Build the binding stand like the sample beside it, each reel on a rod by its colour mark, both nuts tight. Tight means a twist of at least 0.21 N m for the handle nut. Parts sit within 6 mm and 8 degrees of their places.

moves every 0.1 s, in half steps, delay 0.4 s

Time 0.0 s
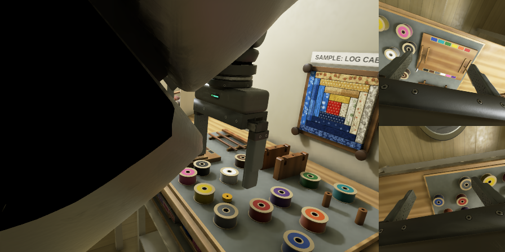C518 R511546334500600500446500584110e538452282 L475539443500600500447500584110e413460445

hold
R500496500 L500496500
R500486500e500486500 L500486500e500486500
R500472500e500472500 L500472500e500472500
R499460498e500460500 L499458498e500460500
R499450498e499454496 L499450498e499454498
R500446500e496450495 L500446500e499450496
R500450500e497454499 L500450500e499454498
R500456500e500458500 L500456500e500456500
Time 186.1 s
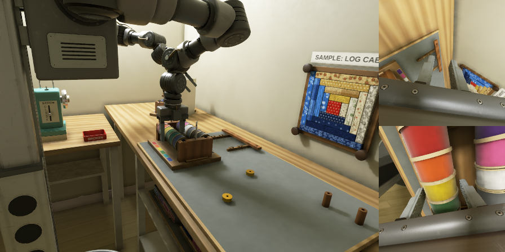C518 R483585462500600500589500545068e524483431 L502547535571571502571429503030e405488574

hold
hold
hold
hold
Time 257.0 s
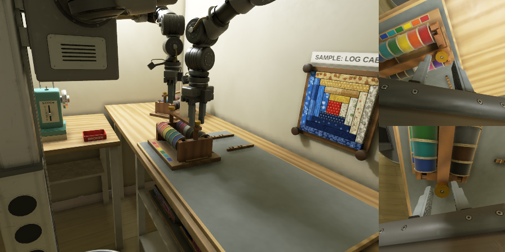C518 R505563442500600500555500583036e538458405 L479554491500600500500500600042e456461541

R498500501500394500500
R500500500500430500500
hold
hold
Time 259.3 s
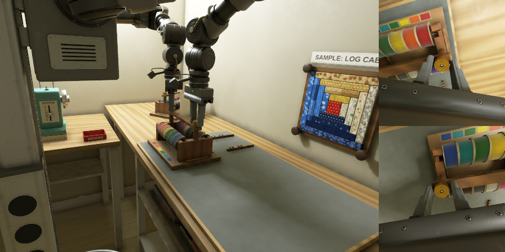C518 R505563443500600500449500586028e537456406 L480563491500600500499500600027e457468541

R500500500500568500490e500500500 L500500500500568500500
R500500500500604500500 L500500500500602500500
R500500500500614500500 L500500500500614500500
R500500500500616500500e503506497 L500500500500616500500e501484496
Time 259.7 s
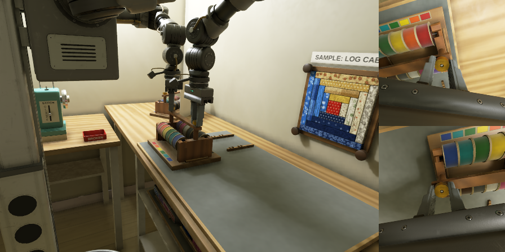C518 R505563442500600500450500587025e537456406 L480563491500600500500500600026e457468541

R500500500500616500500 L500500500500616500500
R500500500500618500500 L500500500500618500500
R500500500500616500500 L500500500500616500500e501486497
R500500500500616500500 L500500500500616500500
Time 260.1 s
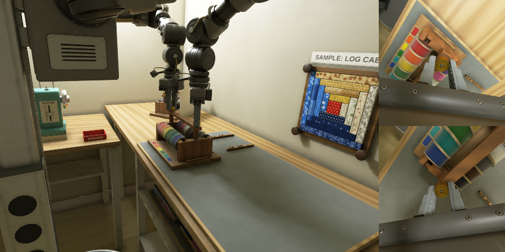C518 R505563442500600500528500596025e537457406 L480563491500600500571500570026e458465540

R500500500500618500500e500504500 L497500499500618500500
R500500500500618500500 L497500499500618500500
R500500500500618500500 L498500501500618500500e502482493
R500500500500616500500 L498500501500616500500
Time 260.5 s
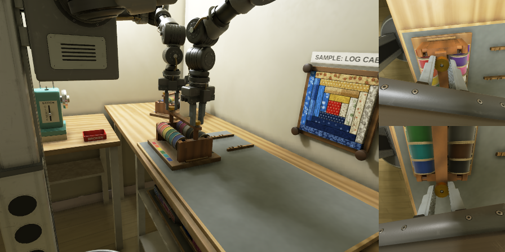C518 R505563442500600500589500545025e538459405 L480563491500600500600500495026e458462539

R500500500500616500500 L498500501500616500500
R500500500500618500500e502506499 L500500500500618500500e501484491
R500500500500618500500 L500500500500618500500
R500500500500618500500 L500500500500618500500
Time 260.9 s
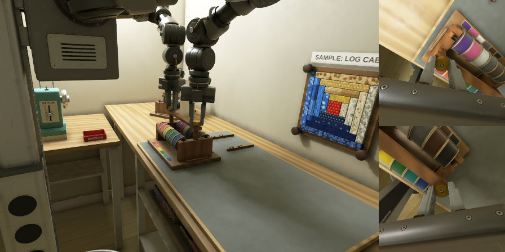C518 R505563442500600500594500465025e539461404 L480563491500600500565500424025e459459537

R500500500500618500500 L500500500500616500500
R500500500500616500500e500506500 L500500500500616500500e502480489
R500500500500616500500 L500500500500618500500
R500500500500616500500 L500500500500618500500
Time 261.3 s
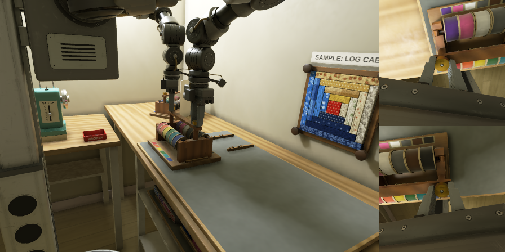C518 R505563442500600500547500412025e539462403 L480563491500600500498500400025e459457536

R500500500500618500500 L500500500500616500500
R500500500500616500500e500504500 L498500501499616498500e501484491
R500500500500618500500 L498500501499618498500
R500500500500616500500 L498500501500616500500e500500500
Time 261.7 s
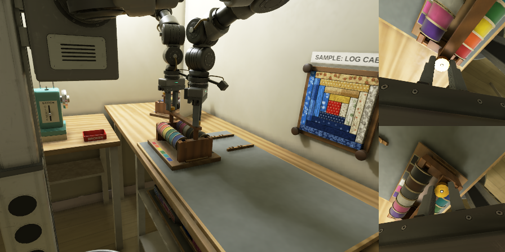C518 R505563442500600500467500405025e540463403 L480563491500600500425500434025e460454534

R500500500500616500500 L498498501500616500500
R500500500500618500500 L498498501500618500500
R500500500500616500500e500504500 L498500501500616500500
R500500500500594500500 L498498501500592500500
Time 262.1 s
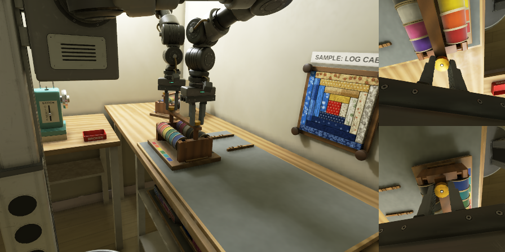C518 R505563443500600500409500459025e540465402 L480563491500600500400500509025e460451532

R500500500500550500500 L498498501500550500500
hold
hold
hold
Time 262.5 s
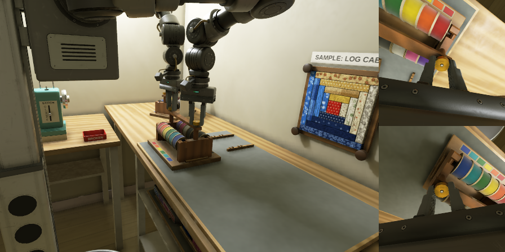C518 R505563443500600500410500544025e540467402 L480563491500600500443500582025e460450531

hold
R500500500500500500511 L498498501500500500511
hold
hold
L500500500
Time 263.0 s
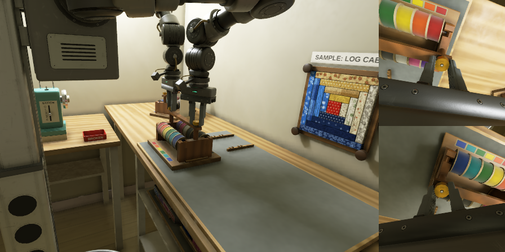C518 R505563443500600500413500549025e540467402 L480563491500600500449500586025e460450531

R497500499500494500500 L500500500500494500500
R497500499500458500500 L500500500500458500500
R500500500500416500500 L500500500500416500500
R500498500500390500500 L500500500500388500500
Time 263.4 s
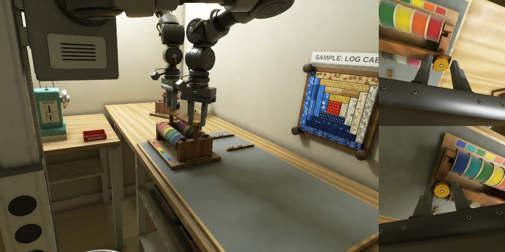C518 R505563443500600500413500550036e540467402 L479563491500600500449500586036e460450531

R500498500500384500500e497490503 L500500500500382500500
R500500500500382500500 L500500500500382500500
R500500500500384500500 L499500498500384500500
R500500500500382500500e497488505 L500500500500384500500e498512507
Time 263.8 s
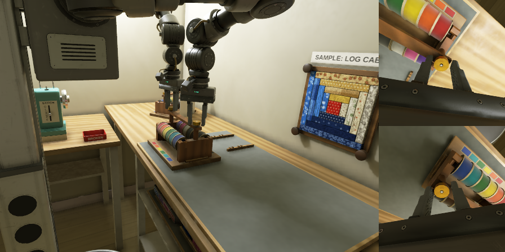C518 R505563442500600500401500514036e540467402 L479563491500600500421500561036e460451532

R500500500500384500500 L500500500500384500500
R500500500500384500500 L500500500500384500500
R498500501500384500500 L499500498500384500500
R500498500500384500500e497488505 L500500500500384500500e498512507
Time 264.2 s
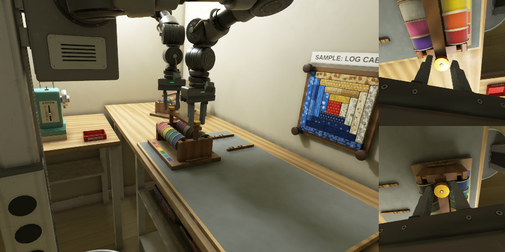C518 R505563442500600500423500437036e540466402 L479563491500600500402500482036e459455535

R500498500500384500500 L500500500500384500500
R500500500500384500500 L498500501500384500500
R500500500500384500500 L500500500500384500500
R500500500502382499500e497488503 L500500500500382500500e499510503
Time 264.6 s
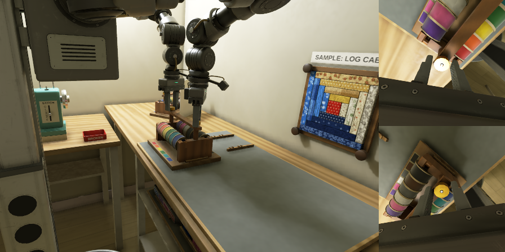C518 R505563442500600500504500400036e539463403 L480563491500600500455500411036e459458537

R500500500502382499500 L499500498500382500500
R500500500500384500500 L499500498500384500500
R500498500500384500500 L500500500500384500500
R500500500500384500500e497490505 L501500502500384500500e496512506
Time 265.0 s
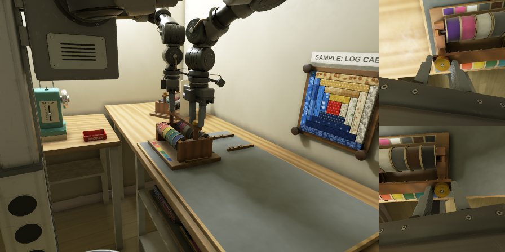C518 R505563443500600500569500428036e539462404 L480563491500600500525500403036e458461538

R500500500500382500500 L500500500500382500500
R500500500500384500500 L500500500500384500500
R497500499500384500500 L500500500500384500500e498512507
R499500498500382500500 L500500500498382501500
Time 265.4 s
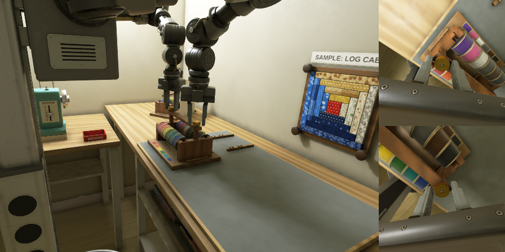C518 R505563442500600500600500502036e539460404 L480563491501600500588499452036e458463539

R500500500500382500500e492488509 L499500498498382501500
R500500500500384500500 L500500500500384500500
R500498500500384500500 L498498501501384502500e500506500
R500498500500384500500 L500498500500384500500
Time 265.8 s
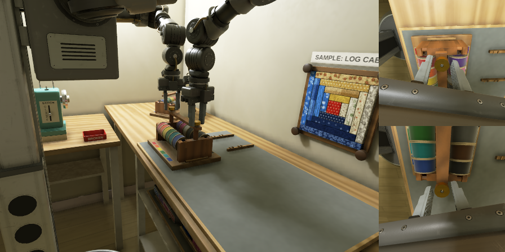C518 R505563442500600500559500581036e538458405 L480563491500600500591500542036e457467541

R500500500500388500500 L499500498500388500500
R500500500500426500500 L500500500500424500500
R500500500500468500500 L500500500
hold
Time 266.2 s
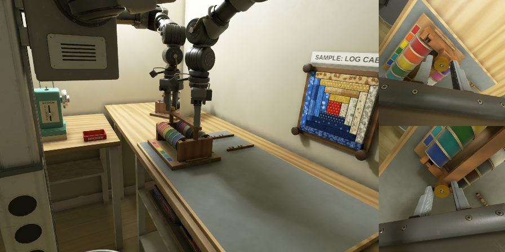C518 R505563443500600500491500600036e537457406 L479563491500600500541500591036e457469541

R499500498500500500481 L498500501500500500481
hold
L500500500
R500500500
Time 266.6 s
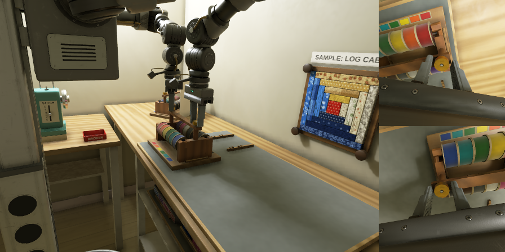C518 R505563443500600500450500586036e537456406 L480563491500600500498500600036e457471542

R500500500498504501500 L500500500500506500500
R500500500500540500500e496498506 L500500500500542500500
R500500500500584500500 L500500500500586500500e503486495
R500500500500612500500 L500500500500610500500
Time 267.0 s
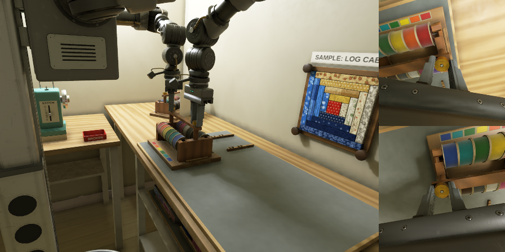C518 R505563442500600501450499586027e537456406 L479563491500600500498500600027e457471542

R500500500500618500500 L500500500500618500500
R500500500500618500500 L500500500500616500500e501486497
R500500500500618500500 L500500500500618500500
R500500500500618500500 L500500500500618500500
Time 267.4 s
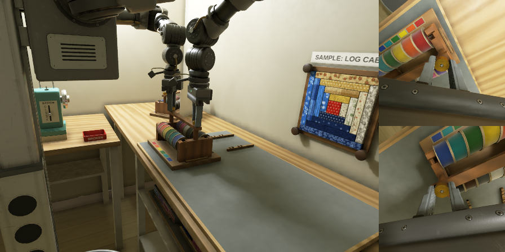C518 R505563442500600500485500599027e537456406 L479563491500600500536500593027e457470542

R500500500500618500500e501506497 L499500498500618500500e504484492
R500500500500616500500 L499500498500616500500
R499500498500618500500 L499500498500618500500
R499500498500618500500e503506497 L497500499500618500500
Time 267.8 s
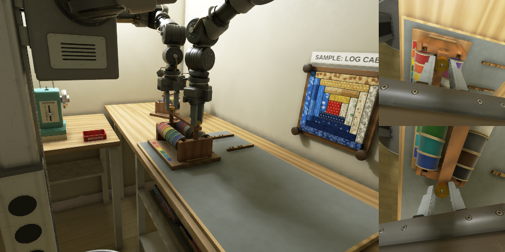C518 R505563443500600500571500571027e538459405 L480563491500600500596500527027e457466541

R499500498500620500500 L497500499500620500500
R499500498500618500500 L497500499500618500500e503484495
R499500498500616500500 L497500499500616500500
R499500498500618500500 L497500499499618498500
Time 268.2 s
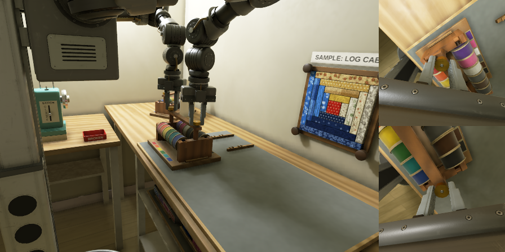C518 R505563443500600500600500507027e538460405 L480563491500600500590500457027e458464540

R499500498500618500500e503506495 L498500501499618498500e501484491
R499500498500618500500 L498500501500618500500
R498500501500616500500 L498500501500616500500
R498500501500616500500e503506497 L498500501500616500500
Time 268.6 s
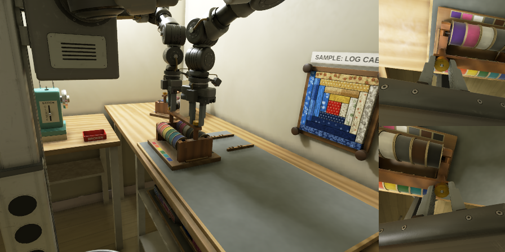C518 R505563443500600500572500431027e539462404 L480563491500600500529500404027e458461538

R498500501502618499500 L498500501500618500500
R498500501502618499500 L498500501500618500500e503484491
R498500501500618500500 L498500501500618500500
R498500501500618500500e503504497 L498500501500618500500
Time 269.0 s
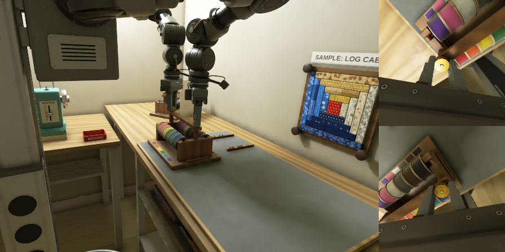C518 R505563442500600500488500401027e540464403 L480563491500600500441500419026e459458536

R498500501500618500500 L498500501500618500500
R498500501500618500500 L499500503500620500500e504482486
R498500501502618499500 L499500503500618500500
R500500500502618499500e503504495 L499500503500618500500
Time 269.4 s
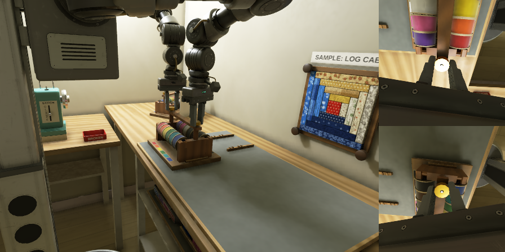C518 R505563442500600500425500434027e540465403 L480563491500600500402500479026e459455535

R500500500500612500500 L501500502500612500500
R500500500500576500500 L501500502499576498500
R500500500500534500500 L501500502499532498500
hold
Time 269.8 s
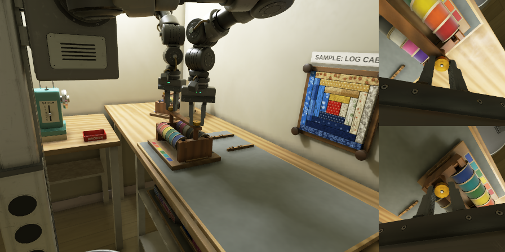C518 R505563442500600500401500511027e540467402 L480563491500600499418500558026e460452533

hold
hold
R500500500500500500510 L500500500500500500510
hold
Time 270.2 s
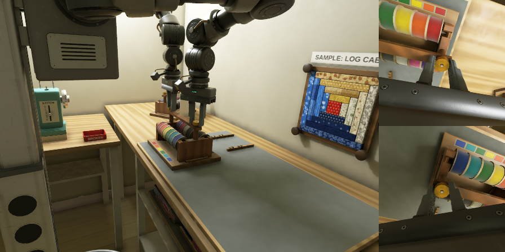C518 R505563442500600500415500553027e540467402 L479563491500600499451500587026e460451532

hold
hold
R500500500500494500500 L500500500500494500500
R500500500500458500500 L500500500500458500500
R498500501500416500500 L500500500500416500500
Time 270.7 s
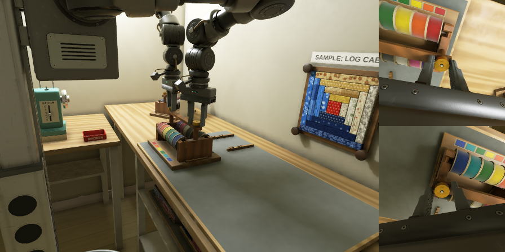C518 R505563442500600500415500553037e541467402 L479563491500600500452500588036e460451531

R498500501500390500500e497490503 L500500500502390499500e499512509
R500498500500382500500 L500500500500382500500
R500498500500384500500 L499500498500384500500e498510507
R500500500500384500500 L498500501500384500500
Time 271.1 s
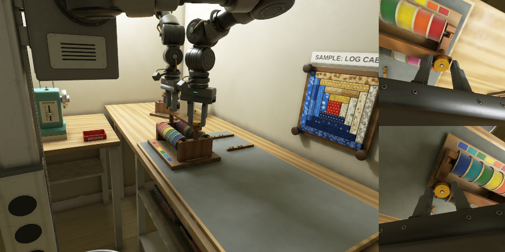C518 R505563442500600500407500536037e541467402 L480563491500600499436500577036e460451532

R500500500500382500500 L500498500500384500500
R500500500500382500500e494488508 L500500500500382500500
R500500500500384500500 L500500500500382500500
R500500500499384498500 L500500500500384500500e499510504
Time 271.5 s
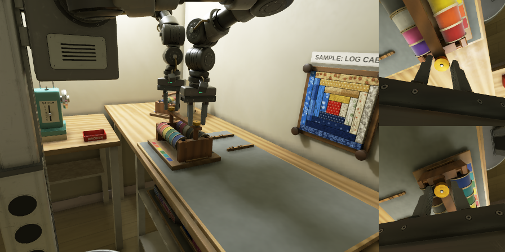C518 R505563442500600500410500457037e540466402 L480563491500600500400500507036e460454534

R500500500500382500500 L500500500500382500500
R500498500500384500500 L499500498500384500500
R500500500500384500500e500490500 L500500500500384500500
R500500500500384500500 L500500500500384500500
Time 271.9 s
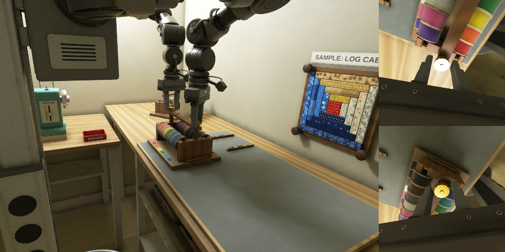C518 R505563442500600500481500402037e540464403 L480563491500600500435500424036e459458536

R500500500500384500500 L498500501500384500500e499510503
R498498501500382500500 L498500501500382500500
R499500498500382500500e496488506 L500500500500382500500
R499500498500384500500 L500500500501384502500
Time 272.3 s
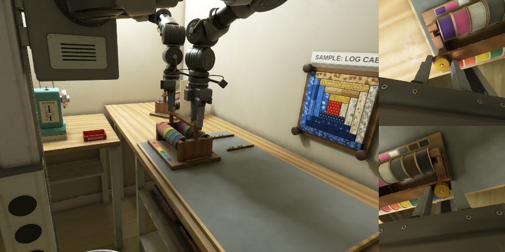C518 R505563442500600500550500413037e539463404 L480563491500600500501500400036e458460538

R500500500500382500500 L500500500500382500500
R501500502500384500500 L500500500500384500500e498510507
R500500500500384500500 L500500500500384500500
R500500500500382500500e497488503 L500498500500382500500
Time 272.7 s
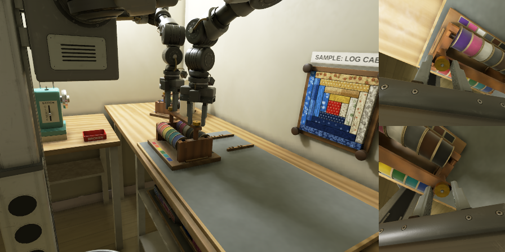C518 R505563442500600500599500488037e538460405 L479563491500600500581500441036e458463539

R499500498500382500500 L499500498500382500500
R500498500500384500500 L500500500500384500500e499512503
R500498500500384500500 L500500500500384500500
R500500500500384500500 L500500500500384500500
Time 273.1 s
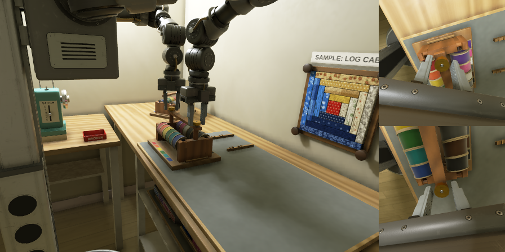C518 R505563442500600500583500556037e538459405 L480563491500600500600500508036e458465540

R500500500500384500500e496490506 L500500500500384500500e497512505
R500500500500388500500 L500500500498386501500
R500500500500424500500 L500500500500424500500
R498500501498468501500 L497500499500468500500
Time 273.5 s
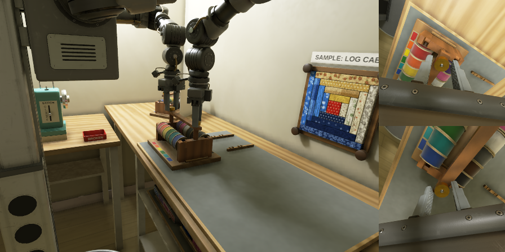C518 R505563442500600500515500599037e538457406 L479563491500600500562500579036e457468541

L499500498
R500500500500500500480 L500500500500500500481
hold
hold
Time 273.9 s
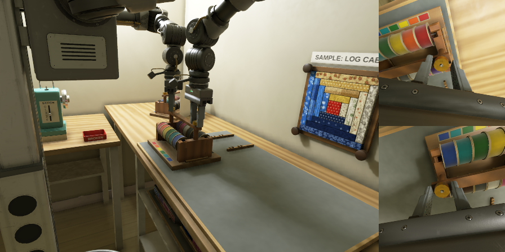C518 R505563443500600500453500588037e537456406 L480563491500600500502500600036e457471542

hold
hold
hold
R500500500500506500500 L498500501500506500500
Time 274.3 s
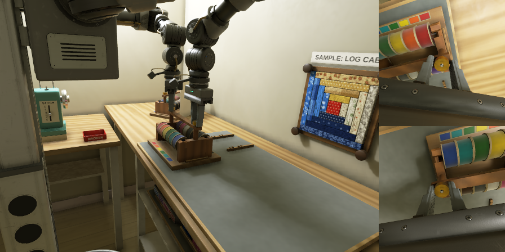C518 R505563443500600500452500588027e537456407 L480563491500600500501500600027e457471542

R500500500500542500500 L498500501500542500500
R500500500500584500500 L498500501500584500500e501484497
R500500500500610500500e501504497 L500500500500610500500
R500500500500614500500 L500500500500616500500
R498500501500616500500 L500500500500618500500
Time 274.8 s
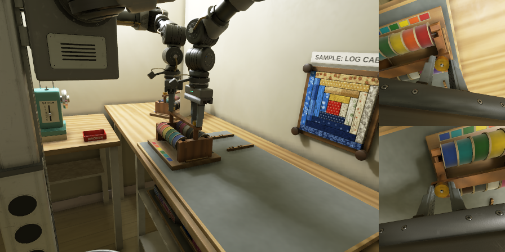C518 R505563443500600500456500590027e537456407 L480563491500600500505500600027e457471542

R498500501500618500500 L500500500500618500500
R498500501500618500500e503506497 L498500501500616500500e503484495
R498500501500618500500 L498500501500618500500
R498500501500616500500 L498500501500618500500
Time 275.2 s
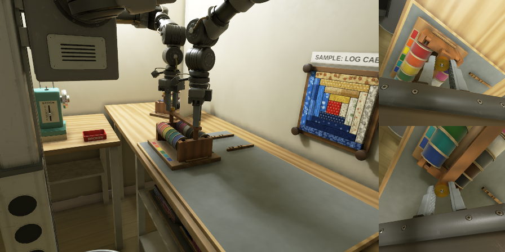C518 R505563442500600500539500592027e538458406 L480563491500600500579500561027e457468541

R500500500500616500500e504506494 L498500501500616500500
R500500500500616500500 L498500501500616500500
R500500500500618500500 L498500501500618500500e503482495
R500500500500618500500 L498500501500616500500
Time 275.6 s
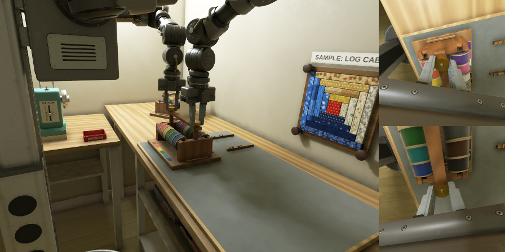C518 R505563442500600500594500534027e538460405 L480563491500600500599500483027e458465540

R500500500500618500500 L498500501500618500500
R500500500500618500500e501506497 L498500501500618500500e502484493
R500500500500618500500 L498500501499618498500
R500500500500616500500 L498500501499616498500
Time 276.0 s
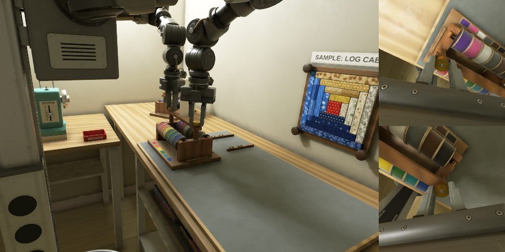C518 R505563442500600500593500464027e539461404 L480563491500600500564500423027e458463539

R500500500500616500500e501506497 L498500501500618500500e502484493
R500500500500618500500 L498500501500618500500
R500500500500618500500 L498500501500616500500
R500500500500616500500 L498500501500616500500e504482486
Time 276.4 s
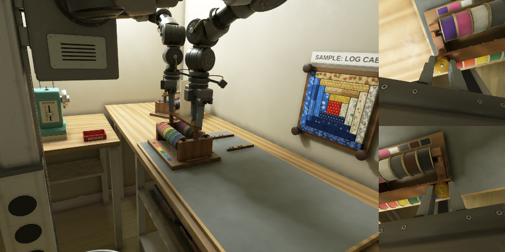C518 R505563442500600500537500407027e539462404 L480563491500600500487500401027e459460537

R500500500500616500500 L498500501500618500500
R500500500500618500500e500504500 L498500501502618499500
R500500500500618500500 L498500501502618499500
R500500500500616500500 L498500501500616500500
